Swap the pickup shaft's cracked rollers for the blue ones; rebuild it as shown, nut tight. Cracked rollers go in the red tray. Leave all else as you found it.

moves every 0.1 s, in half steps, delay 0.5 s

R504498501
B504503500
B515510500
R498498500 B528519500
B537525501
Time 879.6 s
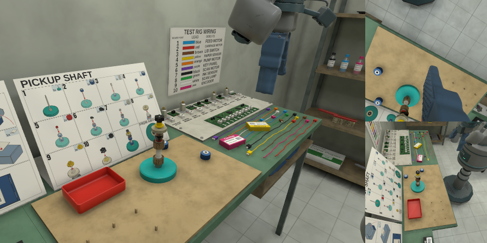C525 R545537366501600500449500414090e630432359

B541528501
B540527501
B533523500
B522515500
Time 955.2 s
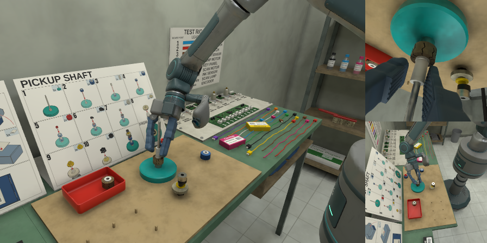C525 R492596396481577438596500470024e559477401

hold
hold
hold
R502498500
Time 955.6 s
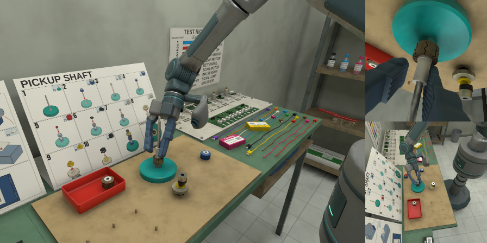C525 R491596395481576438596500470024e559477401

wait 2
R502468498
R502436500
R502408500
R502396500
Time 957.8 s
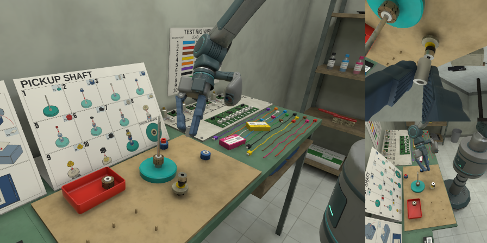C525 R512580393481576438595500470014e575457397

R502522498
R502506498
hold
hold
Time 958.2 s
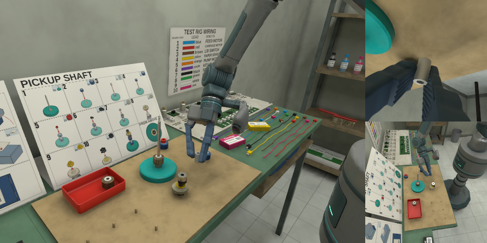C525 R519599393481576438596500470014e570466403

R499512496
R497524493
R499526496
R502516498
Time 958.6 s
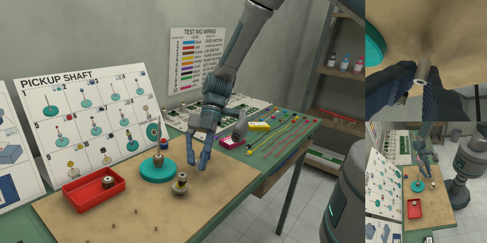C525 R519604393481576438596500470014e567471405

R502506498
hold
hold
R502500498500500500510
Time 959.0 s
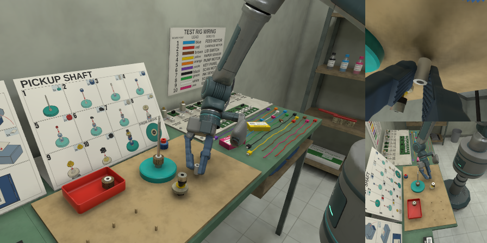C525 R519608392481576438596500470014e566473406

R502500498500500500506
hold
hold
R502498498
R505494497
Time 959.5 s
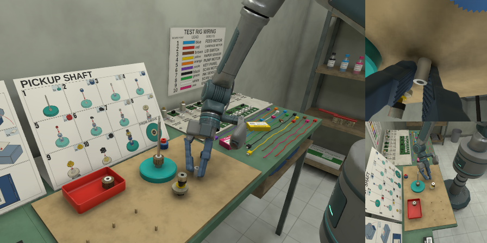C525 R519609392481577438596500470014e565475406

R505480497
R502462498
R500452500
R500454500
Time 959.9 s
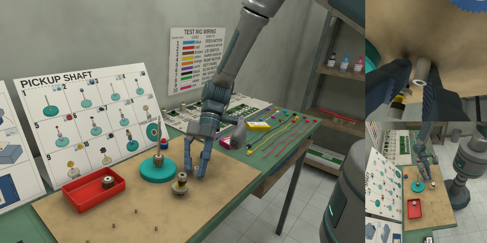C525 R519609392481576438596500470020e565475406

R490462508
R471470525
R453480539500500500519
R439488549
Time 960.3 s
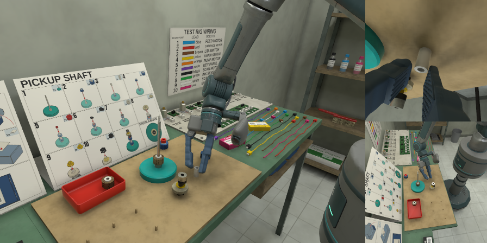C525 R519604392481577439595500470020e566471405

R435494548
R443500539
R454506525
R465508511
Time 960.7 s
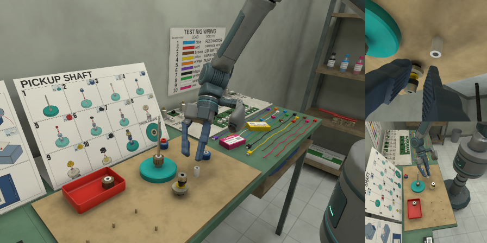C525 R515597396481577439595500470020e569467404

R477508502
hold
R498498500
hold
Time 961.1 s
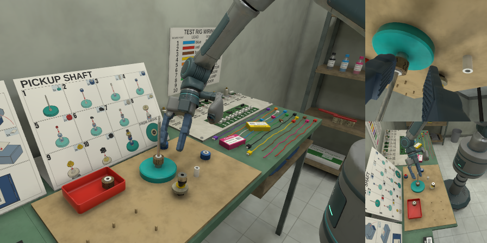C525 R502596406482577438596499471039e565475407

R502498498
R498504487
R490512467
R487516454
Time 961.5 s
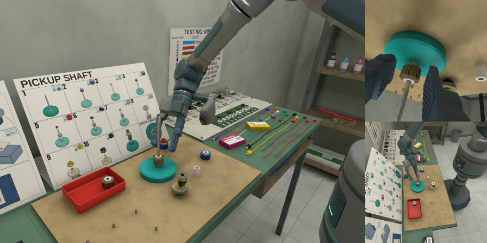C525 R498598407481577438596499470039e562479407

R487510454
R491504465
R495502476
R497500487
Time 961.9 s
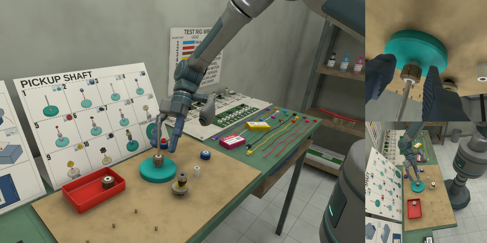C525 R497599406481577439595500470039e562479407

R497498495
R496498499
hold
hold
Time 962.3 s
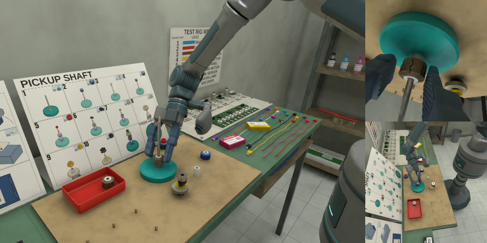C525 R494602397481577439595500470039e559480403

R500496498500500502485
hold
hold
R502498500
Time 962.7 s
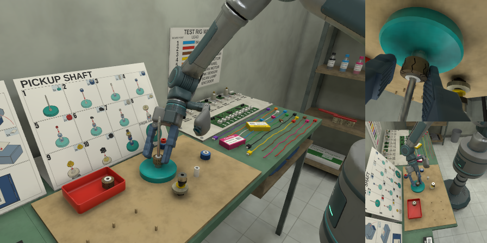C525 R493602396481577439595500470039e558480402

R502498500
hold
hold
R502468500
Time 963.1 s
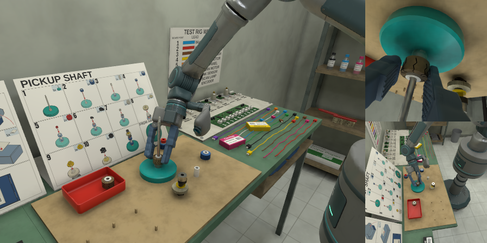C525 R493602396481576438595500470031e558480402

R502436500
R502408500
R502394500
R502388500
R500390500
R500402500
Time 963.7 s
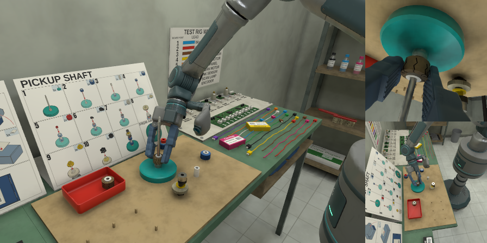C525 R493600396481576438596500470030e559479402

R500418500
R498436498
R491456492502502498500
R471482480509516496500
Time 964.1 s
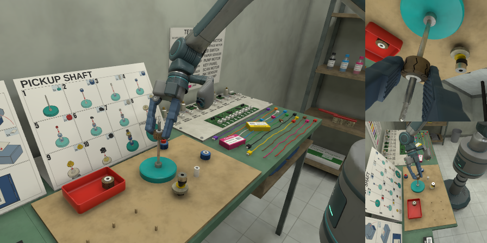C525 R493581396480577439595501470030e566466397

R449508467518536493500
R435528460525558487500
R431538459528576483500
R440538465524580484500
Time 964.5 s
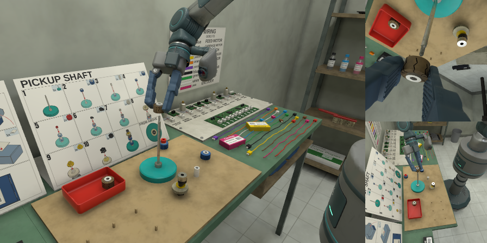C525 R493562396481577439595500470030e572457393

R451532472517574487500
R456528477511570488500
R458530477506570489500
R460530476504570491500
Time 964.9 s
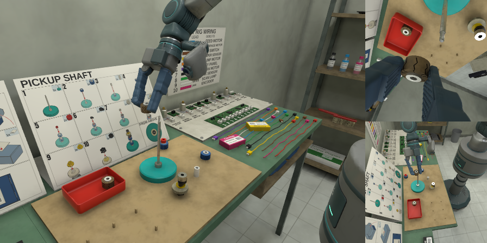C525 R483562390473585454585498447030e571454385

R462532476501570494500
R462532476502570502500
R460534476501570506500
R462532476502564511500
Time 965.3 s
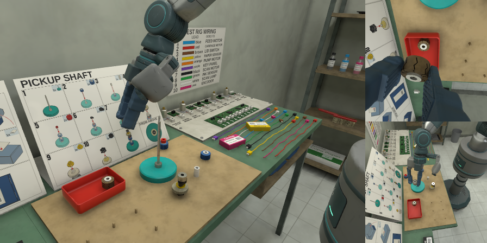C525 R472569384467592481548499412030e566454373

R467530481507554518500
R471526484512548523500
R473526482511544525500
R471532482515542526500
